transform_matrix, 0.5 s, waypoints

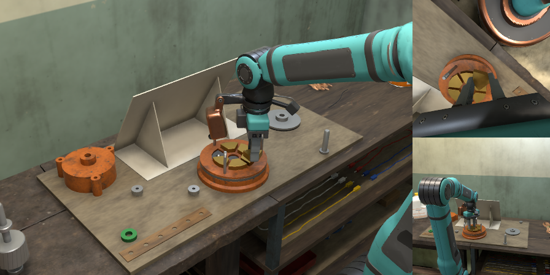R 432 -1 106, 0 0 -100, -79 61 0, 32. Camera -311 791 841, 64 -55 -54, -65 -76 0
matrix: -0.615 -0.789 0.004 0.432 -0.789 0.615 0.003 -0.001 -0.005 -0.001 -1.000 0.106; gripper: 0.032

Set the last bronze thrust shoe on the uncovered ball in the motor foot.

matrix: -0.027 -1.000 0.000 0.486 -1.000 0.027 0.005 0.018 -0.005 0.000 -1.000 0.106; gripper: 0.022
